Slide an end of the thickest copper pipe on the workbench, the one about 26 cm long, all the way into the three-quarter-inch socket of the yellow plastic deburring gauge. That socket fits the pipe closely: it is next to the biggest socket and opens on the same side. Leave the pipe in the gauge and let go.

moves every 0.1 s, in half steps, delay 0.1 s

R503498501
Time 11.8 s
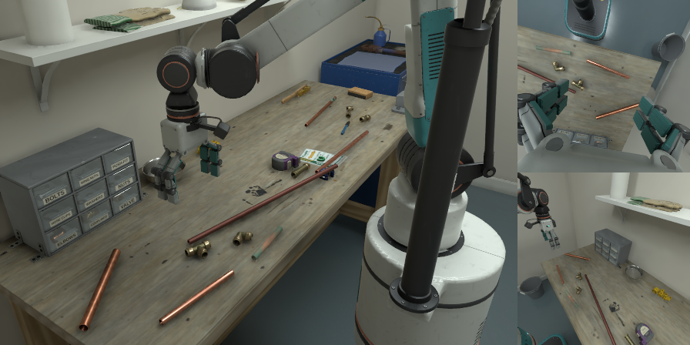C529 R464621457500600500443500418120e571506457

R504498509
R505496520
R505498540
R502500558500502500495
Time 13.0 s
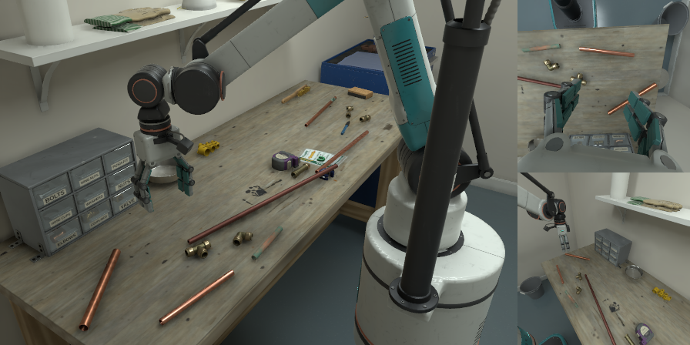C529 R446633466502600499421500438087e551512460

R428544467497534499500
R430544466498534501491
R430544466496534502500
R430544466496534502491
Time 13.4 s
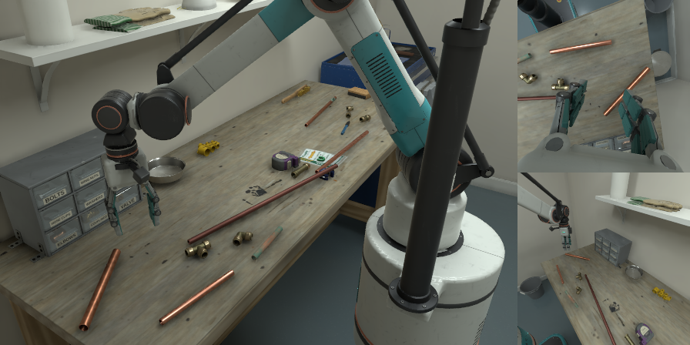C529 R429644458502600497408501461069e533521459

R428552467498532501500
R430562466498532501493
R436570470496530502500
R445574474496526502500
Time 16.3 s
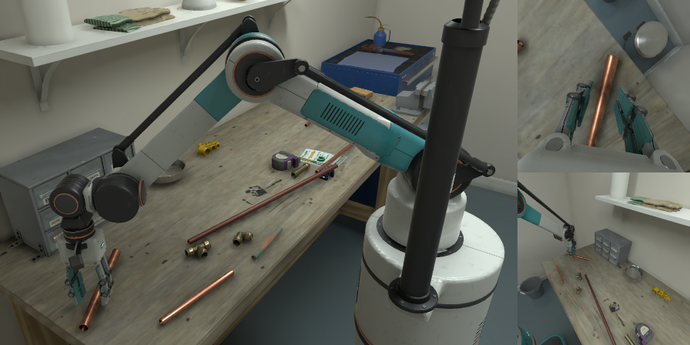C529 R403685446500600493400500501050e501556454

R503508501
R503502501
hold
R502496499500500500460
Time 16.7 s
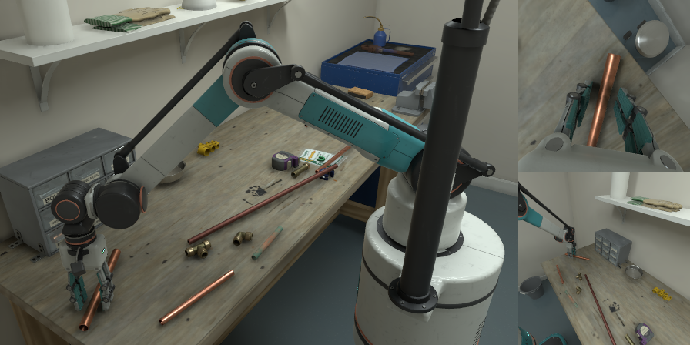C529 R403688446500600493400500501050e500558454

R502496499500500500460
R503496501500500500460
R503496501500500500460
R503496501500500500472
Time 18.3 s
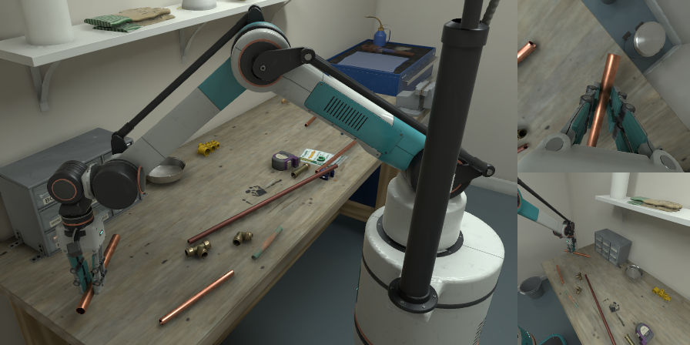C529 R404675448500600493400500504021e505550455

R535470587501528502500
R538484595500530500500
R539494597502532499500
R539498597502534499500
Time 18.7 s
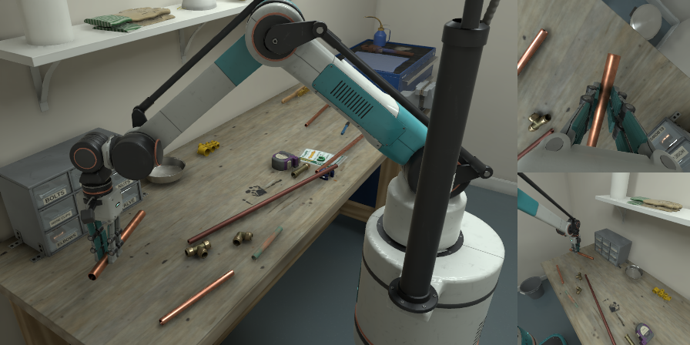C529 R411668466498600492403500524021e511541463

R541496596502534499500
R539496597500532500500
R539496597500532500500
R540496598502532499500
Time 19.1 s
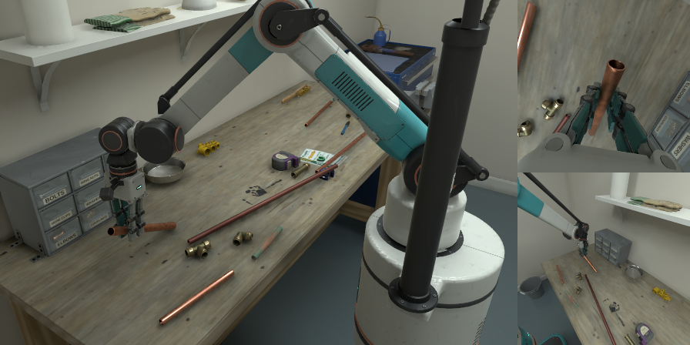C529 R419668487497600493412500548021e515538473

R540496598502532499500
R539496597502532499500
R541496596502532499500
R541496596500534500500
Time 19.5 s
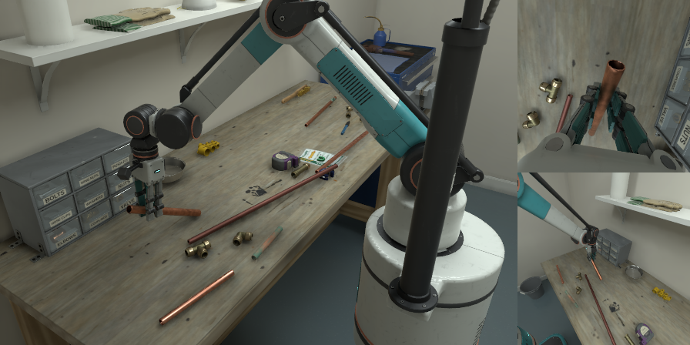C529 R427668509495600494427501569021e519536482

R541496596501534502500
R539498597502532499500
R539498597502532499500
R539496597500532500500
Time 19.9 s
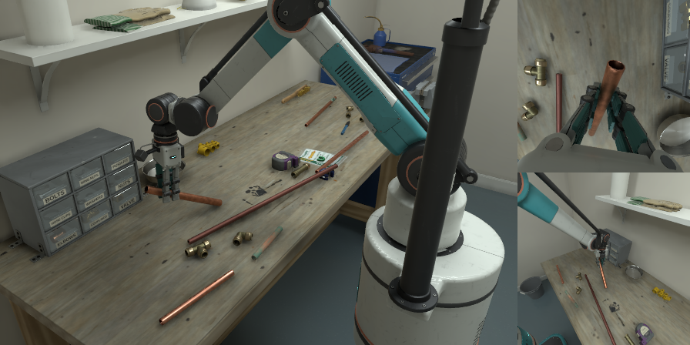C529 R436668531494600496447500585021e523536491

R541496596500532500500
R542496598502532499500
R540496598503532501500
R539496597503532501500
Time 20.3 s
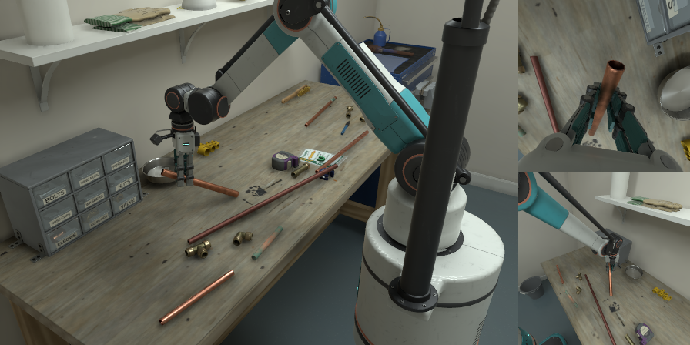C529 R444668552494600497470501595021e527538501

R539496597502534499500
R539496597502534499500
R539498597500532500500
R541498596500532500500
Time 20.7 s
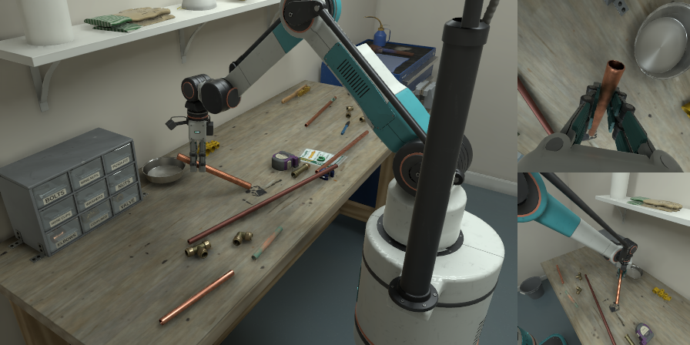C529 R452668574493600499495500600021e531541510

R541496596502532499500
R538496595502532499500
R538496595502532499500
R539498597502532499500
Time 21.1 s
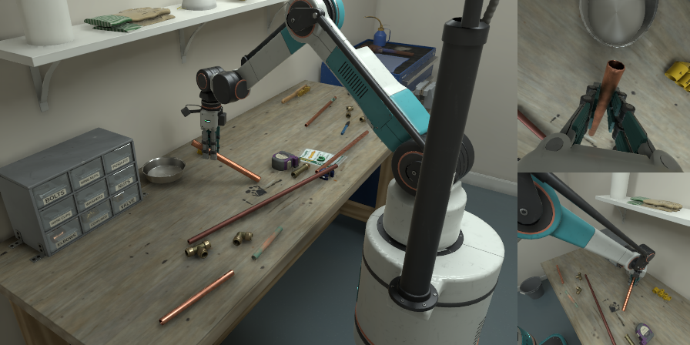C529 R461668596493600501520501598021e534546519

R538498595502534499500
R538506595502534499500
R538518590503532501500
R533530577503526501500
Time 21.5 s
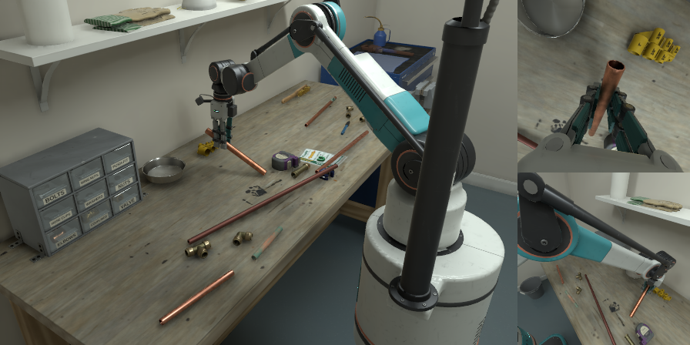C529 R469669617494600502545501589021e537555529

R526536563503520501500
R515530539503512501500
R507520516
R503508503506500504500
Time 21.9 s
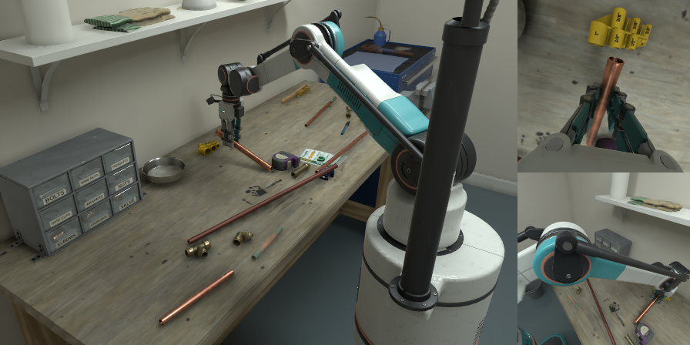C529 R475676632496600502559501581021e538567538

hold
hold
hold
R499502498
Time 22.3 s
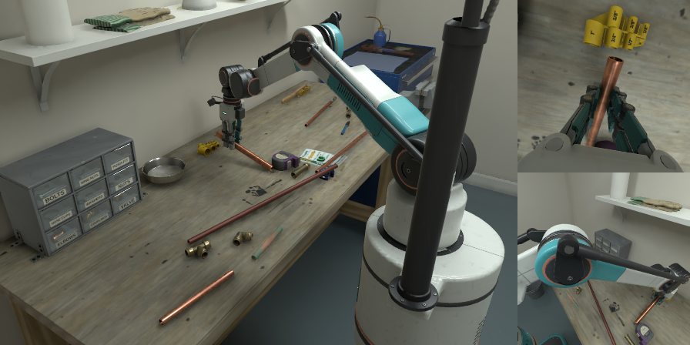C529 R475677632495600503559500580021e539568538

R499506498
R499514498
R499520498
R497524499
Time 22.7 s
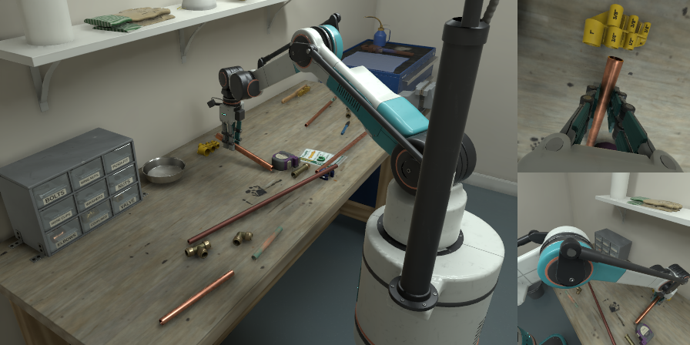C529 R475679633496600503559500580021e538569538

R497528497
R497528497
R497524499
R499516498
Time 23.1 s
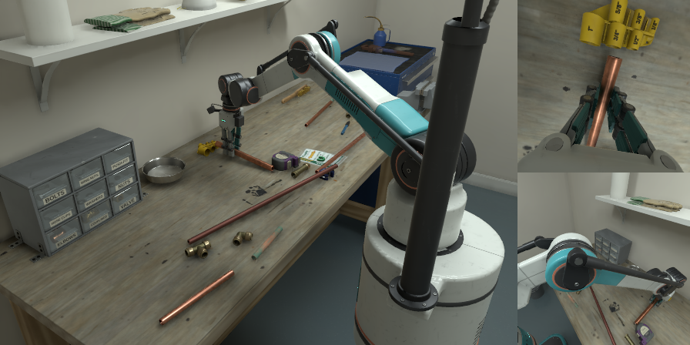C529 R474685633496600503559500581021e537573539

R499510498502500504515
hold
hold
hold
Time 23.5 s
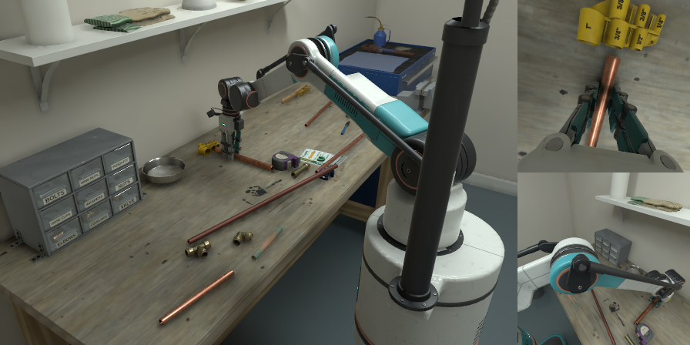C529 R474689633495600503559500581034e537576540

hold
hold
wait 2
R500496496
R499496494
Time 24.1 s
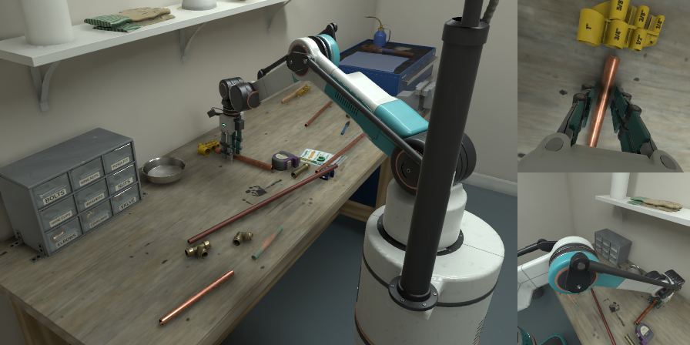C529 R474688633494600504559500581036e537575540

hold
hold
hold
R498496496500500500464
hold
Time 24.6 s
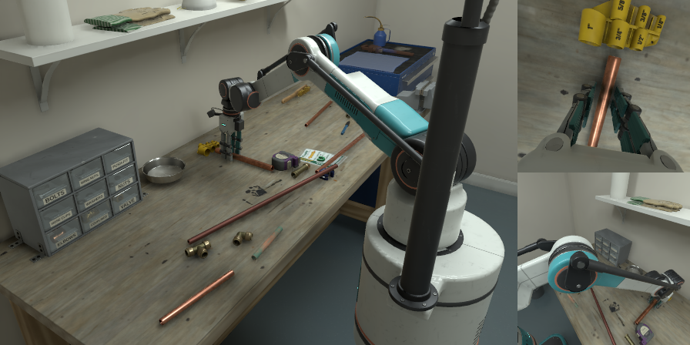C529 R474688633494600504559500581036e537575540

R501498497
hold
R501496497
hold
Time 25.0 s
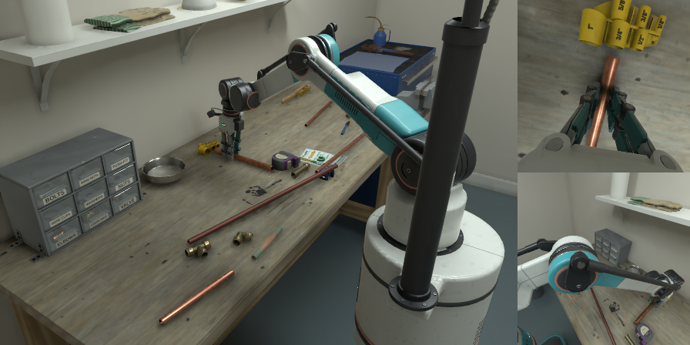C529 R474689632494600503559501581021e537575540

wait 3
R499494498
R494492501
R490492502502502499500
R491494500
R493494499
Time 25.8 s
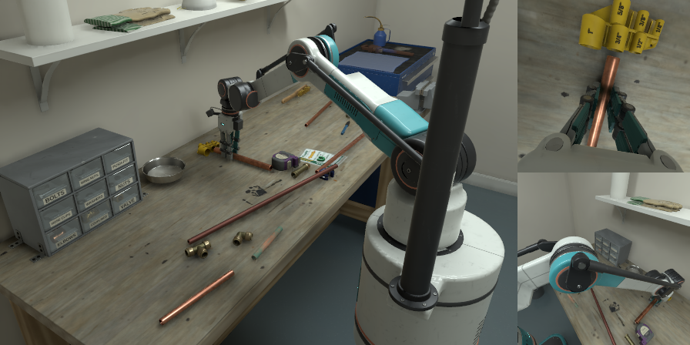C529 R472688633494600504560500580021e536576540

hold
hold
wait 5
R499496498
R497496499
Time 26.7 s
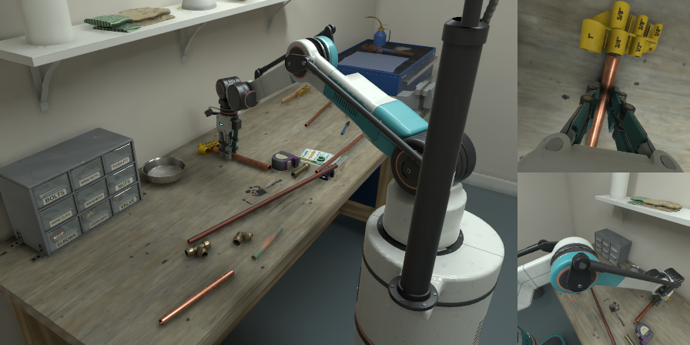C529 R471688633494600504560500580021e536576540

R496496500
R495496502
R493496503
R491496504
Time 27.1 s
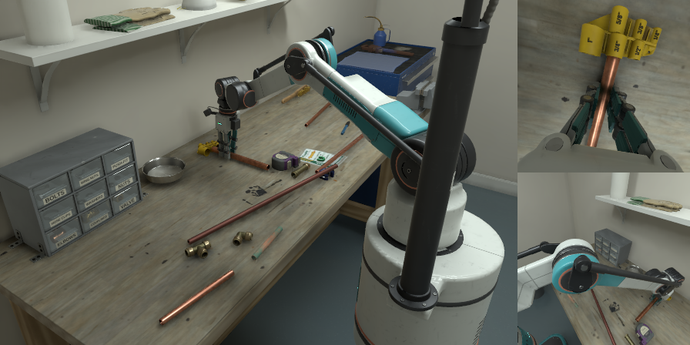C529 R470688634495600504560500580021e536577540

R491496504
R489496505
R489496505
R490496507
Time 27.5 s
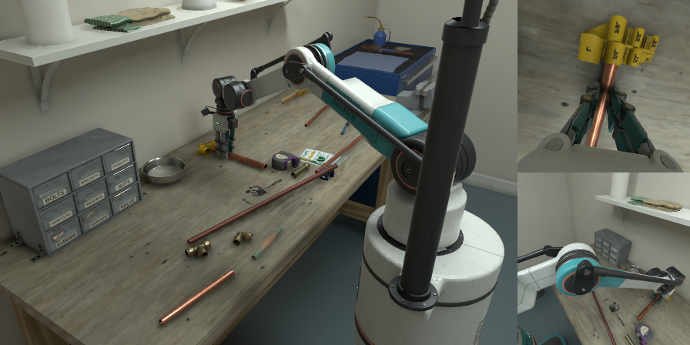C529 R468688636495600504560500580021e535581540

R490496507
R489496505
R491496504
R491496504
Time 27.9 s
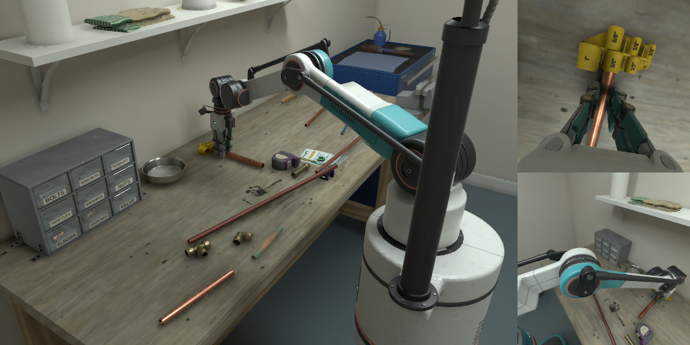C529 R465688638495600504560500580021e534585541

R495496502
R498496501
hold
hold
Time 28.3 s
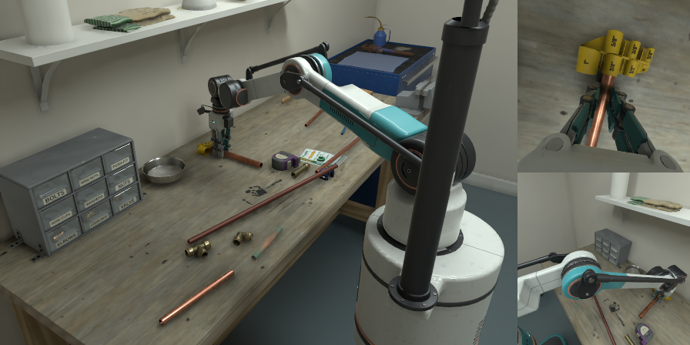C529 R464688639494600504560500580021e533588541

R501496497500500500529
hold
hold
hold
hold
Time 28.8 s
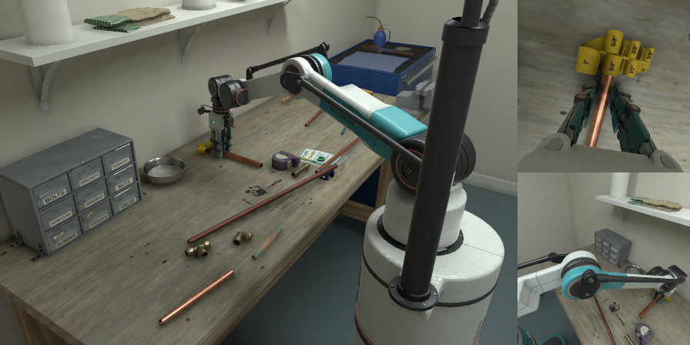C529 R464688639494600504560500580046e533588541

hold
hold
R501488497
R501478497
R501462497
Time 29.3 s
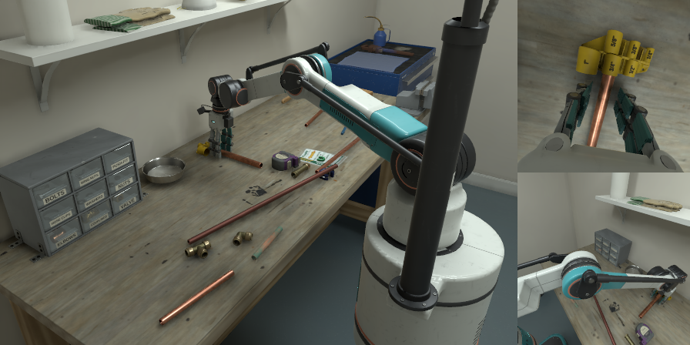C529 R464687639494600504560500580050e533587541

R500446496
R502434495
R505432491
R511444482
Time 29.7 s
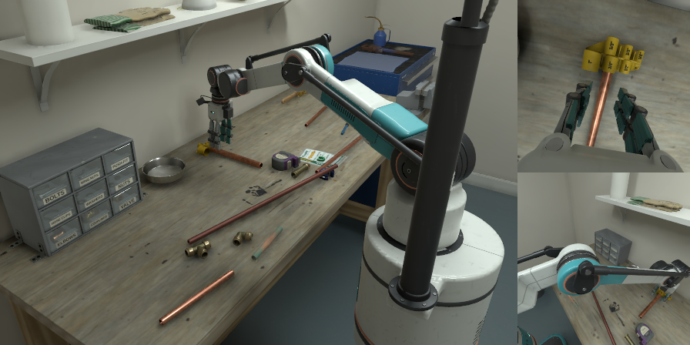C529 R464677639494600504560500580050e534581540

R517458475
R515476476
R510488482
R505494491
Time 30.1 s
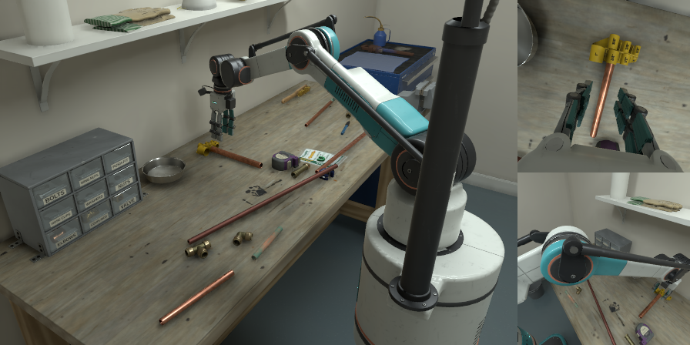C529 R467668635494600505560500580050e536569537

hold
hold
hold
hold
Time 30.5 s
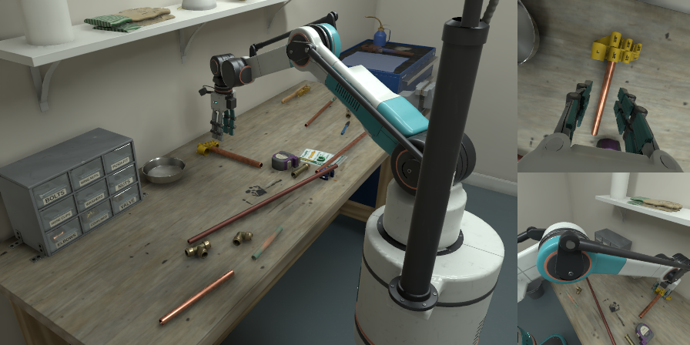C529 R468668634494600504560500580050e537568536

hold
hold
hold
hold
